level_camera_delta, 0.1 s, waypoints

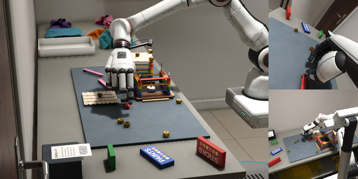R -27 644 1593, 2 98 -19, -4 -19 -98, 28, tips 22 42 177, 34 91 178, 10 91 178, -14 57 94, -30 56 84. Base. Camera 711, 0 36 93, 100 0 0

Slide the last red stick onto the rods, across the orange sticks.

R499501515510560492501t500499500r500500500l500500500 B500500500
